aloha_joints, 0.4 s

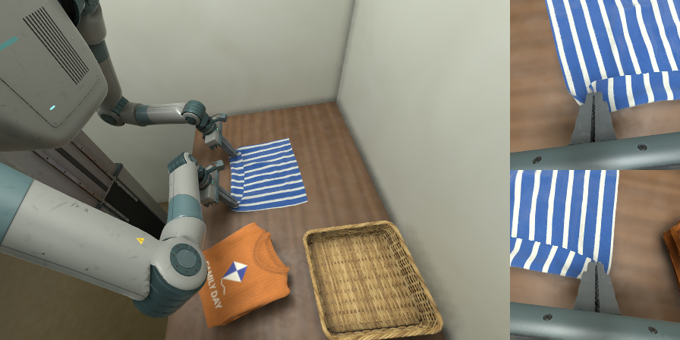R joints 47 14 -114 110 -165 84 107, 371 8 35, 38 6 -92, 13 -99 -1, 2. L joints -26 7 -5 123 -2 -74 16, 342 256 33, 37 5 -93, 13 -99 0, 2. Torso joints 932. Base. Camera 571 -399 764, -14 60 -79, 99 7 -12
[-0.462, 0.126, -0.090, 2.142, -0.032, -1.300, 0.285, 0.02, 0.817, 0.252, -1.992, 1.916, -2.874, 1.459, 1.862, 0.02, 0.932, 0.000, 0.000, 0.000]

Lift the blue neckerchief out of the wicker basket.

[-0.613, 0.101, -0.095, 2.167, -0.138, -1.011, 0.317, 0.00, 1.057, -0.019, -2.478, 1.959, -2.876, 1.518, 2.437, 0.00, 0.932, 0.000, 0.000, 0.000]
